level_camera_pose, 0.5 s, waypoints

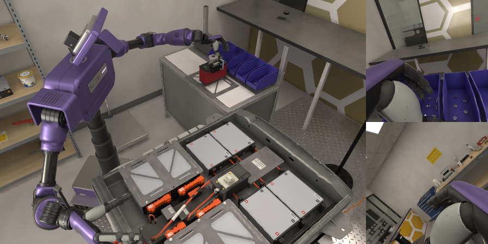R -241 996 525, 93 5 36, 36 -7 -93, 168, tips 26 -19 216, 37 182 218, 7 183 219, -22 184 213, -49 181 180. L 309 1219 2168, 47 88 -3, -50 23 -84, 69, tips 27 -35 218, 42 -130 219, 11 -130 219, -17 -70 115, -37 -69 104. Camera 1451, -3 68 73, 100 4 0
R440749381593505536536493407168t500500500i500500500m500500500r500500500l500500500 L577805792547588497450523416069t500500500i500500500m500500500r500500500l500500500

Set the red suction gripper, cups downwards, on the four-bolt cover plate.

L564796797552585490453519414071t499502500
